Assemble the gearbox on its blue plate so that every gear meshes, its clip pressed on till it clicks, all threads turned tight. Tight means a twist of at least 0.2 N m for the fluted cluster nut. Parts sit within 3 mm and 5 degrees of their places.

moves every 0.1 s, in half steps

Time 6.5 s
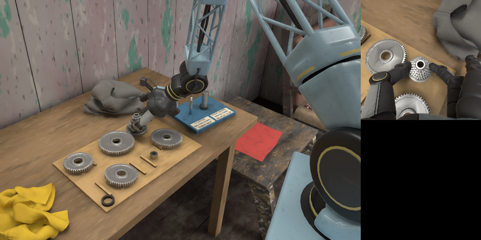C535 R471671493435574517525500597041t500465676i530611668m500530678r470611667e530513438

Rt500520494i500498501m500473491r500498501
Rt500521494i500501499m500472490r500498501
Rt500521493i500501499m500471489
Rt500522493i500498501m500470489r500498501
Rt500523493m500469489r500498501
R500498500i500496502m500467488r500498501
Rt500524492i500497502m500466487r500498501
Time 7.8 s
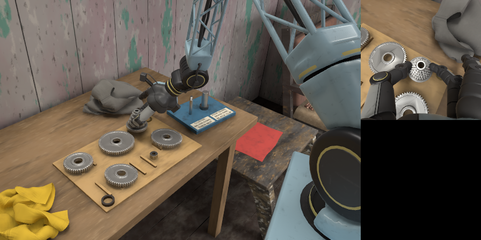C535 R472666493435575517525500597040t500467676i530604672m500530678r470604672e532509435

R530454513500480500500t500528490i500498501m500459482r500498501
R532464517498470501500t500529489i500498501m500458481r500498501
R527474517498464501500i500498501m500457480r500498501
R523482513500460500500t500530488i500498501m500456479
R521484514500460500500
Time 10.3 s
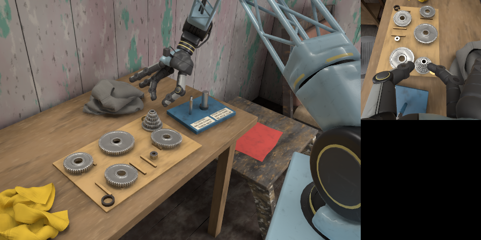C535 R490652503457576451425500566034t500471676i530625656m500528678r470625657e535527448

R507506496504524495500t500488500m500511500
R508508493504530495500t500488500m500511500
R508510493504534495500t500488500m500512500
R510512492503534496500t500488500m500512500
R510514492502534499500t500488500m500511500
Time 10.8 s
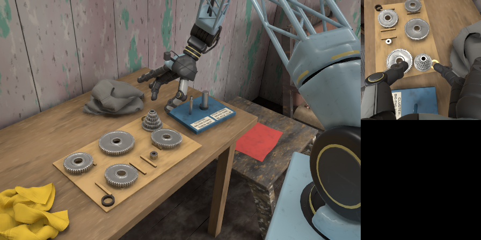C535 R492655502449579466445501584067t500454676i530625657m500545678r470625657e537519444

R508514493502536499500
R508514493503536501500
R508510493501532502500m500502500
R506510494499528503500e510484492
R501506497499524503500e505488493
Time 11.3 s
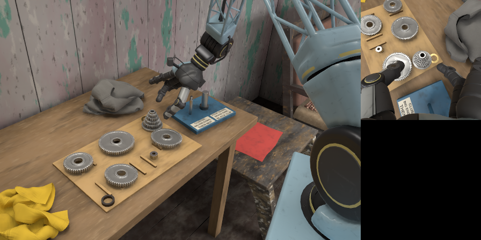C535 R494658501440578483473500596083t500446676i530625657m500552678r470625657e541513442

R500506496499520503500
R500504496499516503500
R501506497501510502500
R499504498501506502500
hold
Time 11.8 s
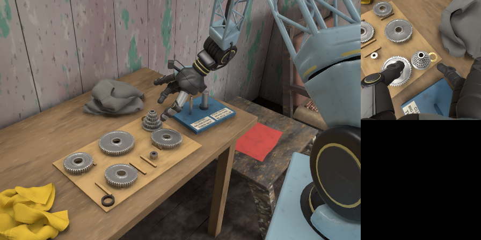C535 R493660500437577491486500599083t500446676i530625657m500552678r470625657e542511441

hold
R500500500
hold
R495508498500502500500t500502500m500497500
R475532496500506500500t500506500m500494500
R457552492500510500500t500509500m500491500
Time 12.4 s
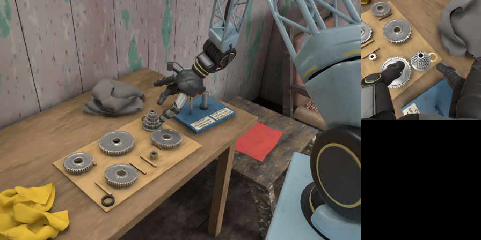C535 R492662500436577492488500599079t500447676i530625657m500550678r470625657e542513442

R458550493500508500500t500512500m500489500
R473534497t500512500m500488500
R485518497t500512500m500488500
Rt500512500m500488500
R497500499t500512500m500488500
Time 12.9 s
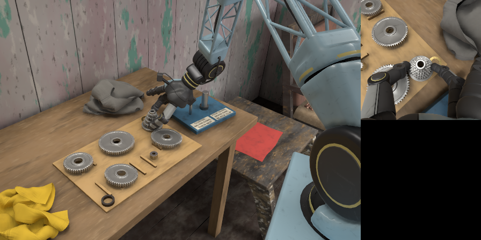C535 R485671499436577494491500600048t500463676i530625657m500535678r470625657e539519445

Rm500501500
Rt500504498i500499501m500492497r500499501
R500502500i500498502m500490497r500497502
Rt500506498i500497503m500486497r500496503
Ri500496503m500489498r500497503
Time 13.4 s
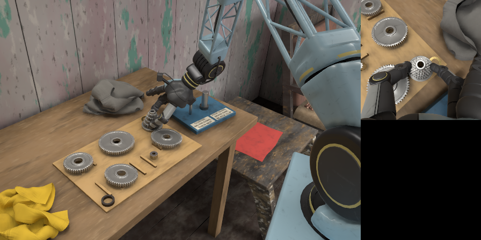C535 R485671499436577495491500600043t500465676i530622659m500532677r470621660e539518445

Rr500495504
Rt500508498i500498502m500490498r500495504
Rt500509498i500496503m500489498
Ri500495504m500487498r500497502
Rt500510498i500497502m500486497
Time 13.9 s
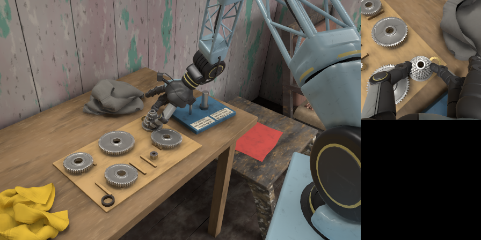C535 R485670499436577495492499600042t500466676i530616664m500531678r470615664e539518445

Rt500511497i500497502m500485496r500498502
hold
R499500498t500513497i500498502m500483496r500498502
R499498498i500498501m500482495r500499501
Rt500514496i500498501m500481494r500500499
R500498500t500514496m500479494r500501499
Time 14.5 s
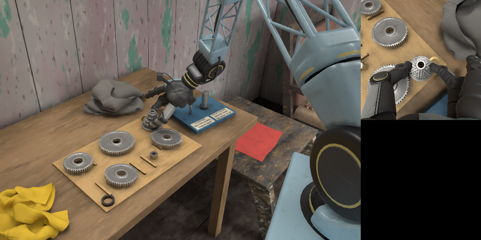C535 R485670499436577495492499600041t500467676i530612666m500531678r470614666e539518444

Rt500515496i500499501m500478494r500500499
Rt500516495i500498501m500477493r500497502
hold
Rt500518495i500498501m500475492r500496503
hold
